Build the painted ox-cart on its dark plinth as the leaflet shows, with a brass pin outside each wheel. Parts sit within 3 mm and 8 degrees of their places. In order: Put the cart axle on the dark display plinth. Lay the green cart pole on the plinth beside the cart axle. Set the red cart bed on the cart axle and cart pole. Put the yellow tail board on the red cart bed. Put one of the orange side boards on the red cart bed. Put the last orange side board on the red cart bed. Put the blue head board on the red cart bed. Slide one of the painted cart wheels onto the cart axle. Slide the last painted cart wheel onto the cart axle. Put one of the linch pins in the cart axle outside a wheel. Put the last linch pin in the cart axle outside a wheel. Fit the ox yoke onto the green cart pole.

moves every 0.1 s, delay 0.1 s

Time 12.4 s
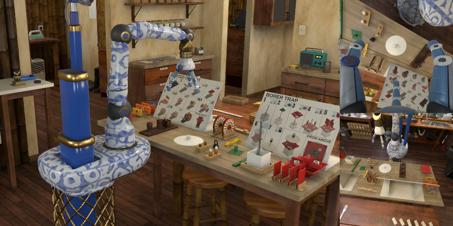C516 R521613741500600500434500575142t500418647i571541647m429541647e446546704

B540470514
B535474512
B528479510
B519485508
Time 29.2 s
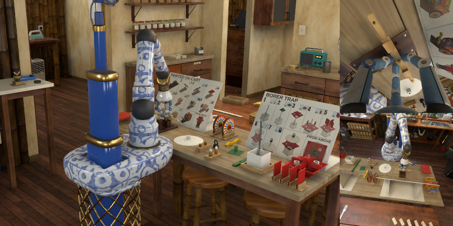C516 R494668806506599508597496474015t500486646i518510648m489505645e472554741

R500504500
R500504500
R500504500
hold
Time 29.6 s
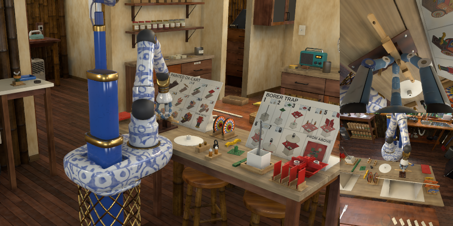C516 R494670806506599508597496474015t500486646i518510648m489505645e472555743

R501501500
R501501500
hold
R500500500
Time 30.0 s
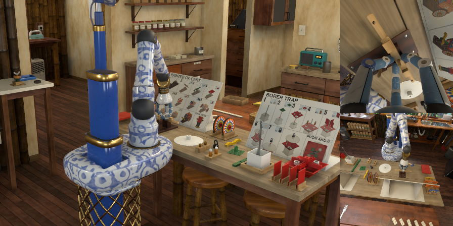C516 R494671806506599508597496474015t500486646i518510648m489505645e472555743

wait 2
Rt500502499i495496498m503501499
R500499500t500501500i499500500m501500500
Rt500499500i501500500m499501500
R500498500t500498500i501501500m498501500
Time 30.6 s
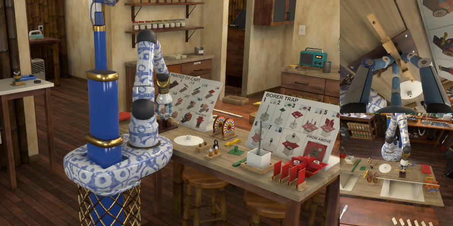C516 R494671806506599508597496474016t500486646i519510648m489505645e472555743

R500493500t500497500i502501500m498502500
R500486500t500497500i502501499m497502500
R500477500t500491500i506503499m491506501
R500472500t500490500i505503499m490507501
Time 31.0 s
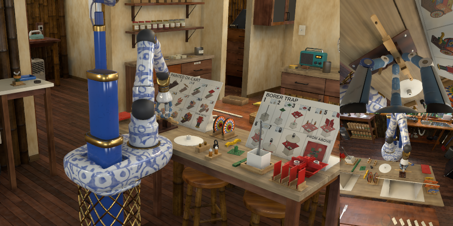C516 R494668806506599509597496474021t500483646i521511648m486506645e472554741

R500477500i503502499m492506501
R500485500
hold
R500498500t500499501m499501500
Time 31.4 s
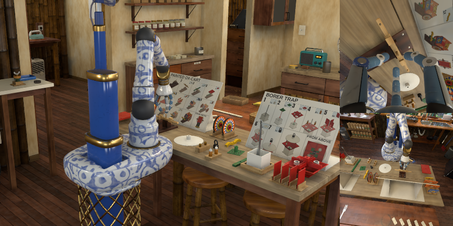C516 R494658806506599509597496474038t500473646i525514647m477513646e471552736

hold
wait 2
Rt500497501i502501501m498502501
Rt500484504i513508504m487508504
Rt500465504i530517504m470517504
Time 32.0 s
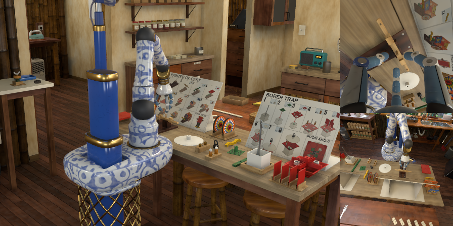C516 R494658806506599508597496474043t500470648i526515647m475515647e471552736

Rt500458500i539523500m460523500
Rt500465496i533519496m466519496
Rt500479495
Ri508505497
